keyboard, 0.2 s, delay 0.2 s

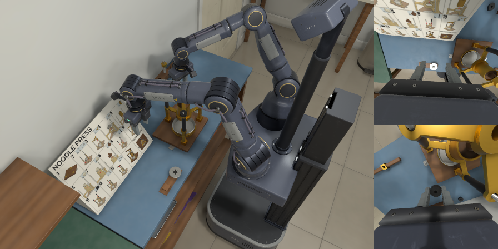R -31 1086 1018, 0 100 0, -75 0 -67, 28. L -186 1009 729, 1 100 0, 48 -1 88, 52. Base. Camera 2077, -1 81 59, 100 1 0

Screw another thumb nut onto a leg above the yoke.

R> d24 r34 s20 q18 x28
